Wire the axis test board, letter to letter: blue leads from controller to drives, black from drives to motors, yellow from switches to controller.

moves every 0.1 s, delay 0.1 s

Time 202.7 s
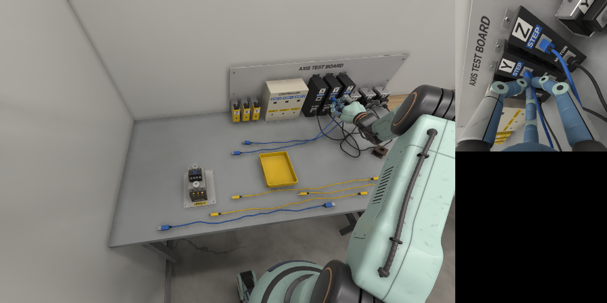C553 R626640426485527595504596473001t500493646i507505646m492505646e596561320 E492554

R497501512
R497501513
R497501514
R497501514
hold
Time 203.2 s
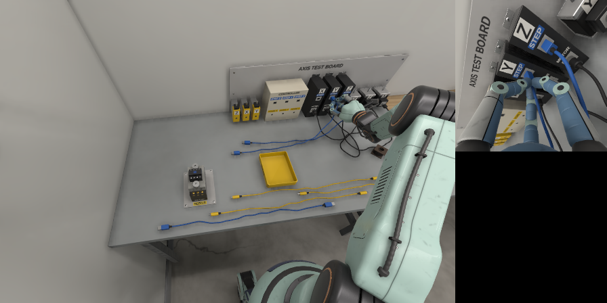C553 R625639428486527595504596473001t500494645i506506646m491506646e596561321 E492554

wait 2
R498502511t500518489i475484480m525485481
R498502507500500500500t500506495i488491490m513492490
R498501504t500490501i506501499m496502499
R499501502t500483502i514507501m489506501
R499501499t500481503i515508502m487507502
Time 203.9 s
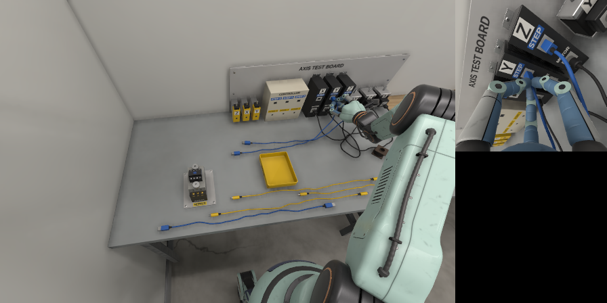C553 R625640427486527595504596473010t500486645i511506645m488507645e596561319 E492554

R500500496
R501498494t500497500i505503501m496502501
R501497494i501501500
R501492489i499500500
R501487481t500501500
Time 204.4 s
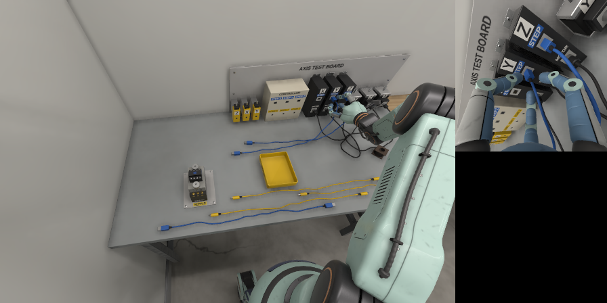C553 R625638423486527595504596473033t500476647i521512647m479512647e596558317 E492554

R496486468499498500500
R490488456497495499500
R484493451492488498500
R480498451489481497500t500505500i495497500m505497500
R480502456487477496500
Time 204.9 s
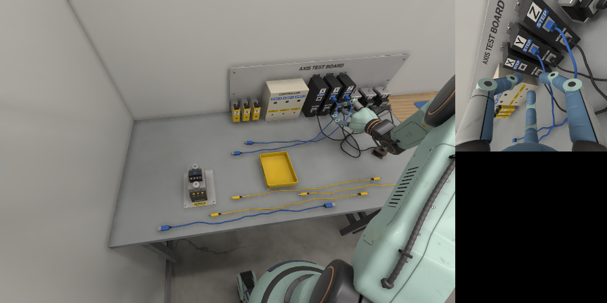C553 R619633401472537589512593465030t500477647i520512647m480512647e597543307 E492554

R482503461485476494500t500505500m505497500
R483505464485476493500t500504499i495497498m505497498
R483505466487475492500t500510496i487492493m513492493
R483505467488475491500t500501500i500499500m501500500
R483505467488476489500t500498501i503502502m497502502
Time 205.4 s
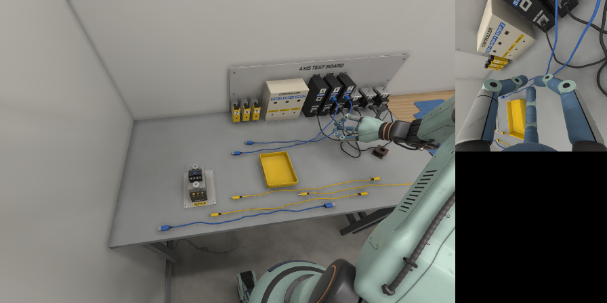C553 R608637380446562558542579455006t500487644i509505643m491505643e596537302 E492554

R482505467489476488500
R481505466490475488500
R481505467492476487500
R481505467493476486500
R481505467494476485500
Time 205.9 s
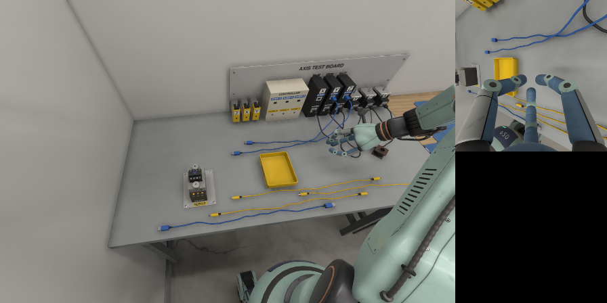C553 R598640361446581522576558470018t500483646i515509647m485509647e588530300 E492554

R480506465495475485500
R479507463496476485500
R477509460498477485500
R475513456499480488500
R474517456499486491500
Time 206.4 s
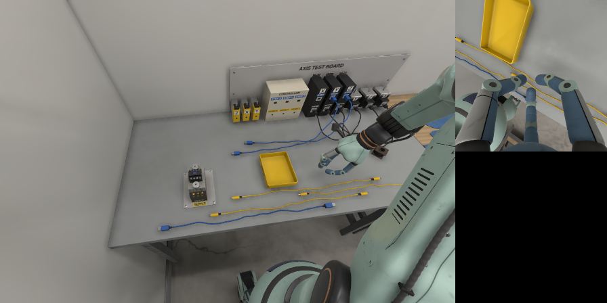C553 R586645339466594499594534504019t500483646i515509647m485509647e574520294 E492554

R478522463500492495500
R484524474500497498500
R491523486
R496519496
R498511500
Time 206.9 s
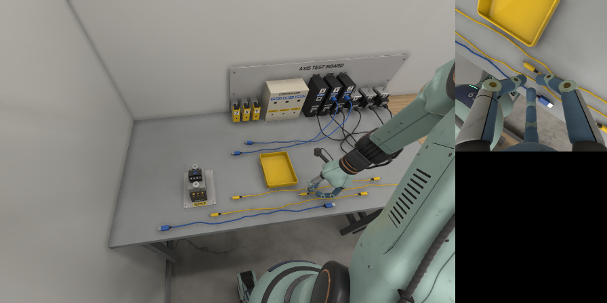C553 R579657326471596497595529511019t500483646i515509647m485509647e573520296 E492554

hold
hold
hold
R501500500
hold
hold
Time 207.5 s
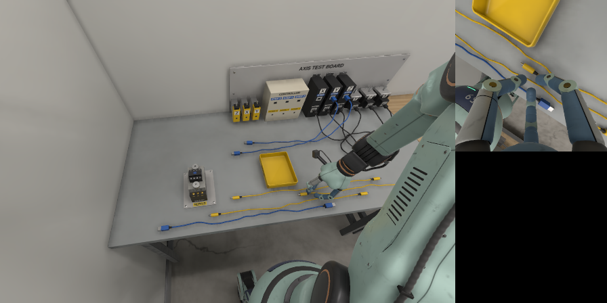C553 R579658326471596497595529511019t500483646i515509647m485509647e573521296 E492554

hold
R494503502501499496500
R490506504501499491500
R489509503501499490500
R492510502501499491500
R495510501501499494500
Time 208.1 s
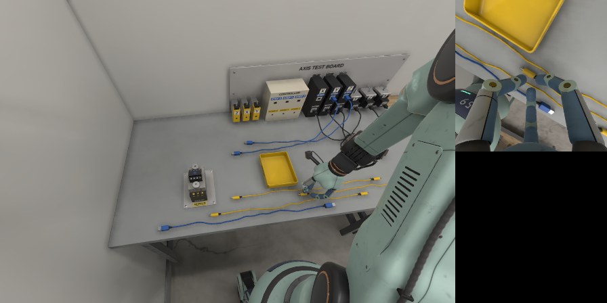C553 R575661328482598497598518513019t500483646i515509647m485509647e568521298 E492554

R497509500
R498507500
R499505500
R500503500
hold
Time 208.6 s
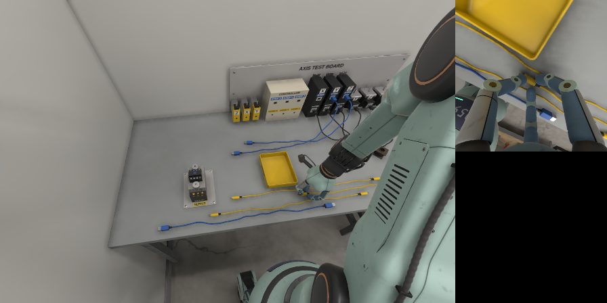C553 R574665328486599498598514514018t500483646i515509647m485509647e567522301 E492554

Rt500499501
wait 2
R499502500
R498502499
R497502499t500498502
R496502500500500502500t500497502
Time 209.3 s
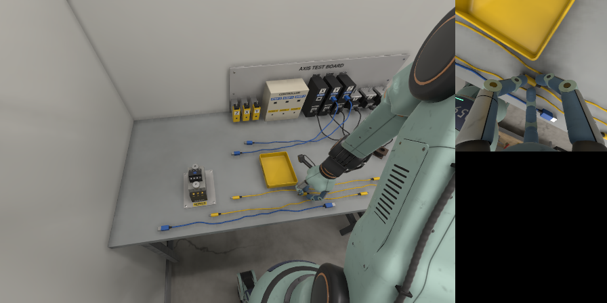C553 R573665328486599498598514514017t500485646i515509647m485509647e567522300 E492554

R497503500499500504500t500496502
R499503499499500505500t500504501i496497500m505497500
R499503499499500506500t500500501
R498503500499500506500t500499500i495497500m505497500
R498503500499500506500t500501500i498499499m502499499
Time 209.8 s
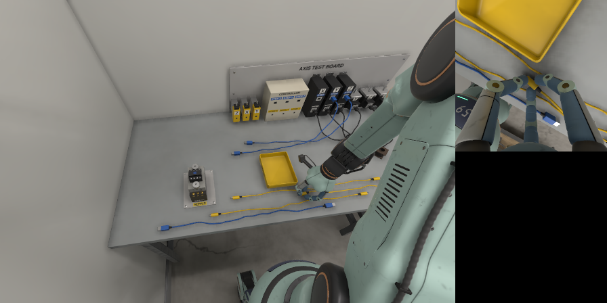C553 R572665328477597497596523514013t500486647i513507647m487507647e570524302 E492554

R499503500499500506500t500505498i494497496m506497496
R499502500499500505500t500507498i492496495m509496495
Rt500505498m508496496
R499502499500500501500
Rt500505498i491495495m509494495
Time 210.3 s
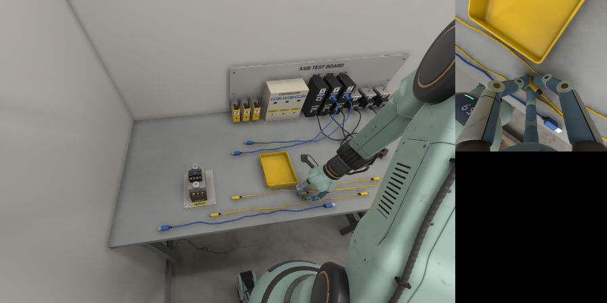C553 R571666328470595496594531513010t500488646i512507646m488507647e572525303 E492554

R499500500i490494495m511494494
R499498500500501498500
R500495500
R500493499
R500490500t500505498i490496495
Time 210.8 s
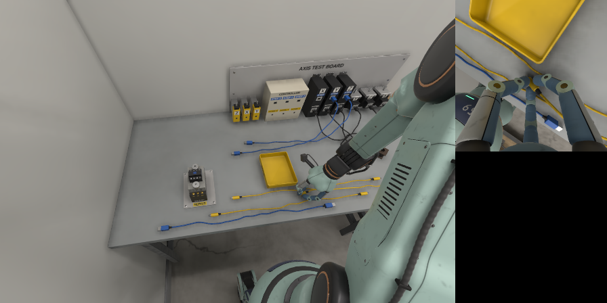C553 R571664327471596496595529513009t500489646i512505646m488506646e571524301 E492554

R500487500i490497495m510496495
R500485500
R500484500
R500487500
R500490500
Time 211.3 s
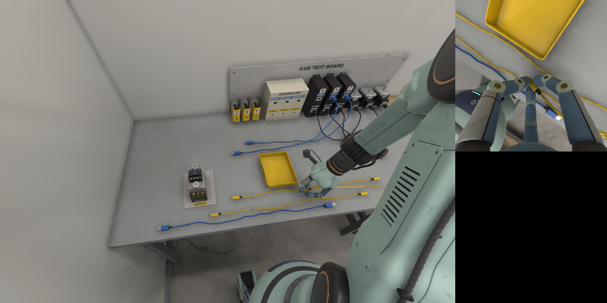C553 R571657327471596496595529513009t500489646i511506646m488506646e568519295 E492554

R500495500
Ri489497495m511496495
hold
hold
hold
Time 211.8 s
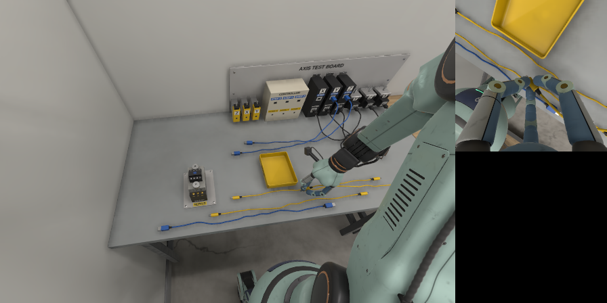C553 R571655327471596496595529512009t500490645i511506646m488506647e568518294 E492554

R500487504t500505497i487495493m514495492
R500473508t500509495i482492489m519492488
R500460511500503501500m520492488
R500452514500506503500
R501444517500511505500i481492489
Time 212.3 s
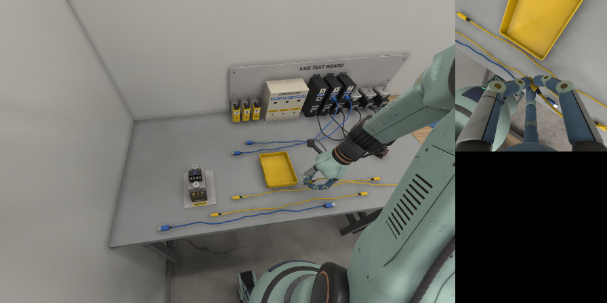C553 R571642331470595497595530510007t500491645i511506646m489506646e564512285 E492554

R501443521499516506500
R500445527500521507500
R500452533501524509500i481493488m520493488
R501466544502526510500
R502482553503527510500
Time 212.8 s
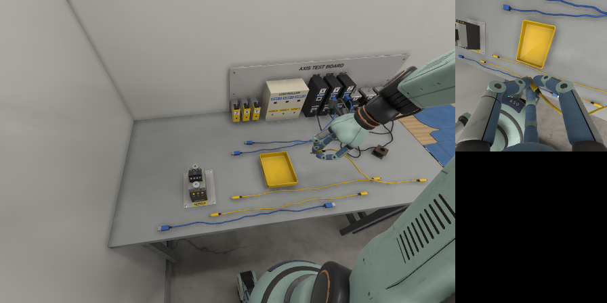C553 R571613346460591511588542477007t500491645i511506646m489506646e561508277 E492554

R506494558504527509500
R510500559505527508500
R515505558506528508500
R518510555508527507500
R518522551509527506500t500505498i480494489m521494488
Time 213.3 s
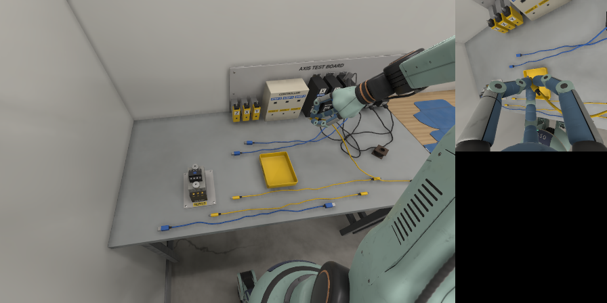C553 R577611378458582539559557443006t500492644i511506646m489506646e567515289 E492554

R514535543508527505500
R511544533508526504500
R509550525508524503500i480494488
R507550518507520502500i479494488
R505551517506517501500t500504498
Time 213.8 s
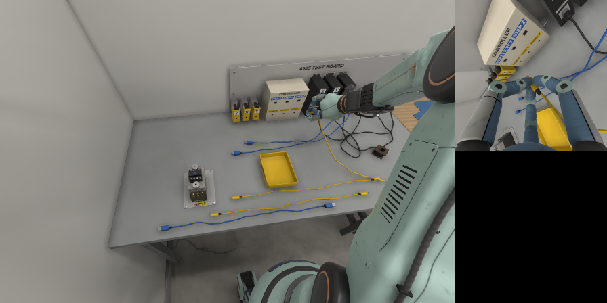C553 R583631398475571566525570433006t500492644i511506646m489506646e571526304 E492554

R504551522504514500500
R503549528502511500500
R500540531502506500500i480495488m521495488
R499528531501503499500
R497516525i479495488
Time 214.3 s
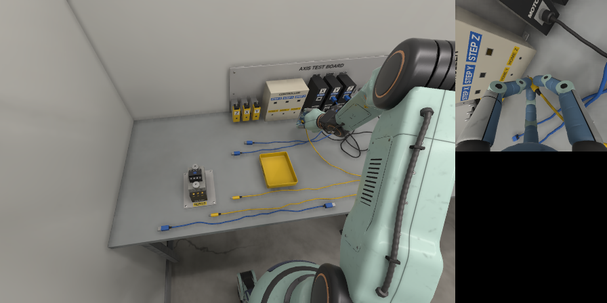C553 R585653413487566574511575434006t500492644i511506646m489506646e572543319 E492554

R497509519t500503498
R498505510
Rt500503499
hold
Rt500503499
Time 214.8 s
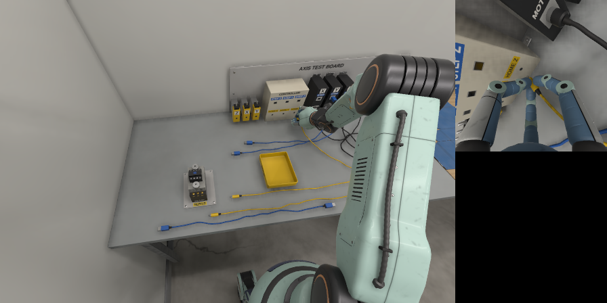C553 R584657420488567574511575434006t500492644i511506646m489506646e572547322 E492554

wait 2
Rt500502499
Rm522495487
Ri479496488
hold
R500500501501500501500
R500500503503500501500
R500500505506501501500t500501499
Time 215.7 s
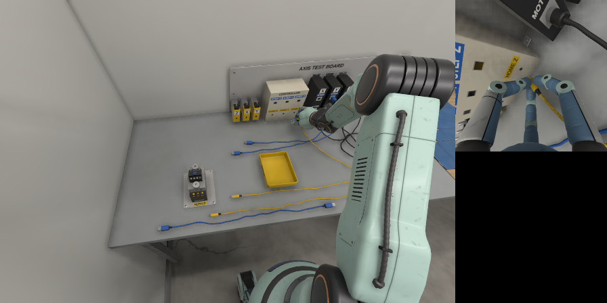C553 R584657420488566575510576435006t500492645i511506646m489506646e572548323 E492554

R500500506507501501500
R499500506507501501500
R500500505505500501500
R500500504502500500500
R500500504
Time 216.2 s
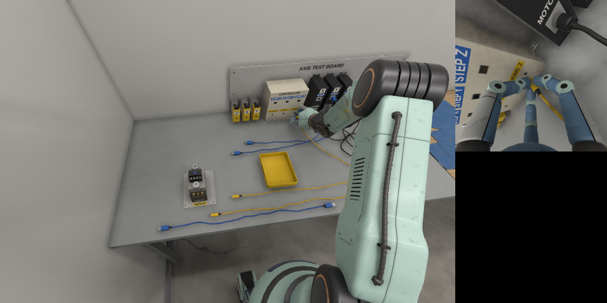C553 R584657423488557581509582443006t500492644i511506646m489506646e573551324 E492554

R499500504t500501500
R499501503
R499500503
R499500504
R500500504
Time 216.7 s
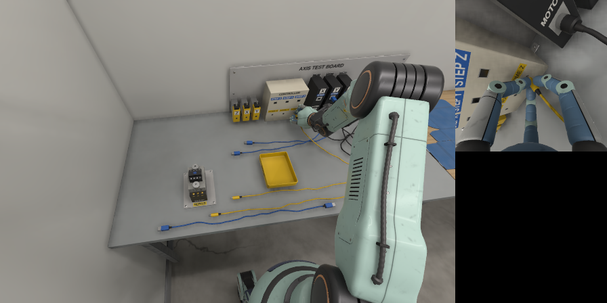C553 R584657425488557581509582443006t500492645i511506646m489506646e572552325 E492554

hold
Ri478495487
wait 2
Rt500503499i476494485m524494485
R499500502
R499500503m525494485
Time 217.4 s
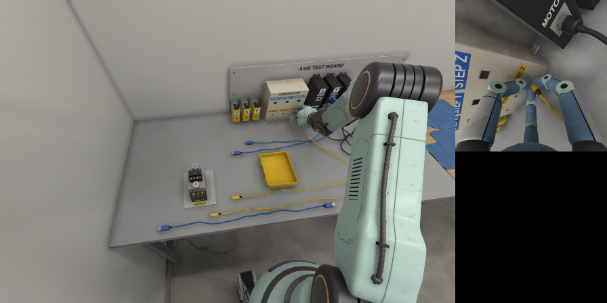C553 R584657425488557581508582443006t500492644i511506646m489506646e572552325 E492554

R499500504t500502499
R499500504
R499500505
Rt500501500i475494485
Ri481495489m519495489
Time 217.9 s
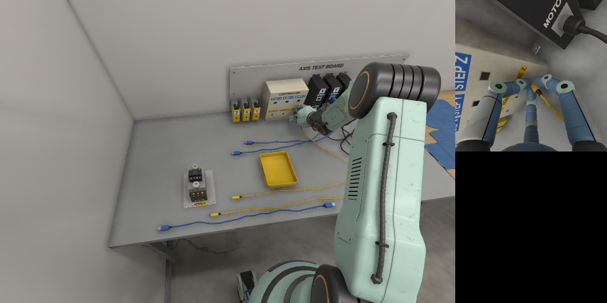C553 R583657426488558581509582443006t500493644i511507646m489507646e572552325 E492554

R500500502i493498497m507498497
Rt500499500i501500500m499500500
R500500501t500496500i503501500m498501500
R500500500t500495500i503502500m497502500
R500500499
R500500498i501501500
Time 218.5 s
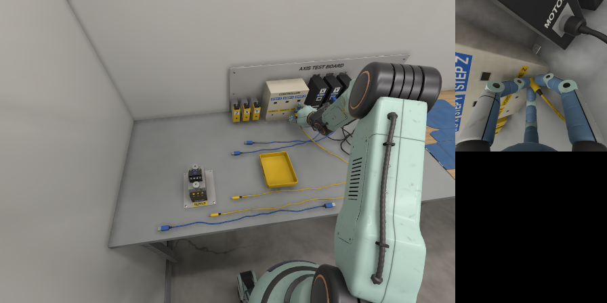C553 R583657426488557581509582443014t500488644i514509646m486509646e572552325 E492554

Rt500497501m499500500
Rt500496502
Rt500496502
Rt500497501i501500500
hold
Rt500498500
R500500499t500498501
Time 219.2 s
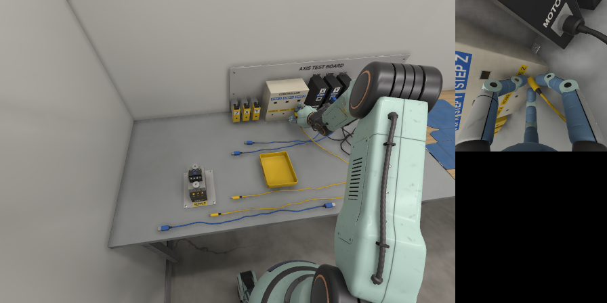C553 R584657426488557581509582443018t500484646i515509646m485509646e572552325 E492554

R501502496t500498501
R502504493500499500500t500503501i496498500m504498500
R503505492t500505500
R503504492t500505500m504498500
R501502495t500501499i496498500m504497500
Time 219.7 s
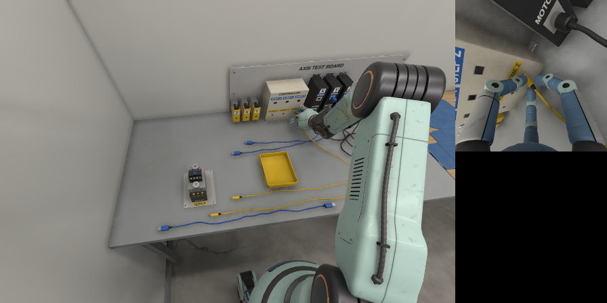C553 R585658422487557581509582444013t500485647i512507646m488507647e573552324 E492554

Ri496498500m504497500
Ri496498500m505497500
Ri496497500m500500499
R500500500498500500500t500501500i496497500
R500499501497501500500t500505498i494497497m508496496
